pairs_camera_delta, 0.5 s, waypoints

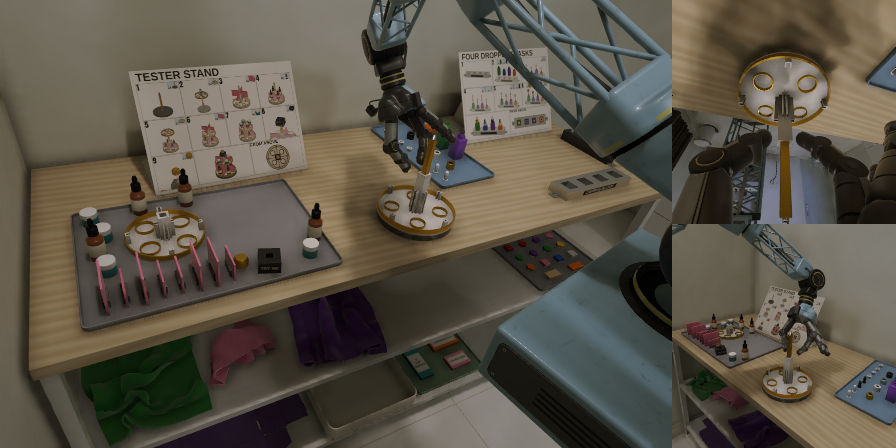R 187 -159 1129, 29 93 24, 74 -38 56, 32, tips 0 -28 176, 30 125 157, 0 26 178, -30 125 157. Camera 684, 10 -80 -60

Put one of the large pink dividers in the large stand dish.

position x=-85 y=+3 z=-18 rotation rx=+0.6 ry=+0.1 rz=+0.8 grip=-20 thumb thumb_x=+0 thumb_y=+9 thumb_z=+0 index index_x=+0 index_y=+0 index_z=+0 middle middle_x=+0 middle_y=-10 middle_z=+0 ring ring_x=+0 ring_y=+0 ring_z=+0
